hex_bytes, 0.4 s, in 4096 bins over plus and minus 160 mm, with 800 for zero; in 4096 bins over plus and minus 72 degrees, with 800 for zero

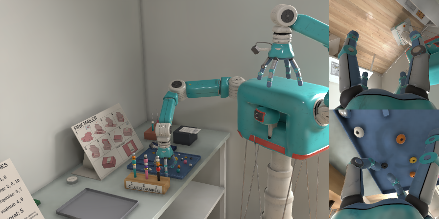R -32 870 1688, 1 100 0, 100 -1 4, 22, tips 0 -18 111, 96 0 108, 0 18 111, -95 0 108. L 377 314 1231, -1 100 0, -75 -1 67, 126, tips 0 73 123, 73 0 123, 0 -73 123, -73 0 123. Base. Camera 1713, -1 31 95, 100 4 0

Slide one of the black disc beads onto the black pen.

8058038E6800800800E5680083F8008008008008007BA8037F1800803800800800800800800000800800800800800800800800800800800800800800800
